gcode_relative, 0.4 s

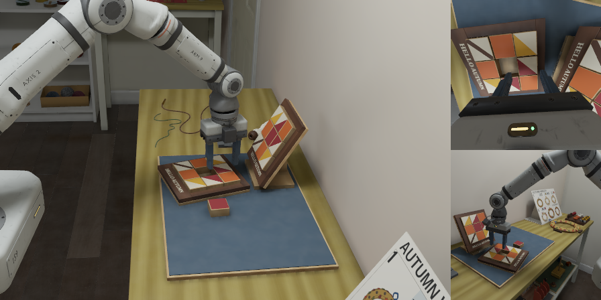R 584 350 71, 0 0 -100, 93 36 0, 60. Base. Camera 533 -905 780, 4 88 -47, 100 -2 4

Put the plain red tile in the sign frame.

G91 G1 X-7.0 Y-87.7 Z10.3 A0.1 B-0.2 C-6.1 S59.8
